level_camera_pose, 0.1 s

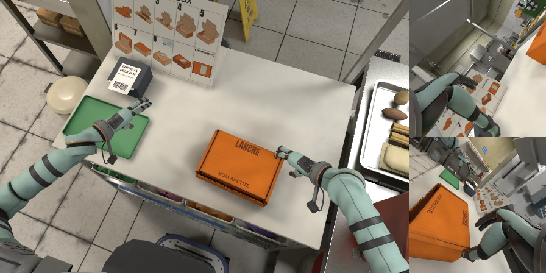R 219 838 252, -17 96 20, -61 -27 74, 52, tips 13 7 105, 18 71 105, 4 72 105. L -219 833 415, 36 78 52, -61 61 -50, 81, tips 13 11 103, 18 -88 104, 3 -90 105. Base. Camera 978, -2 93 38, 100 2 0
R555710313483596520439473574052t500500500i500500500m500500500 L445708354536578552439561450081t500500500i500500500m500500500 B500500500

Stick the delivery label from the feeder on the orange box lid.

R555710313483596520439474575052t500501500 L436711358534572561451569447081i500499500
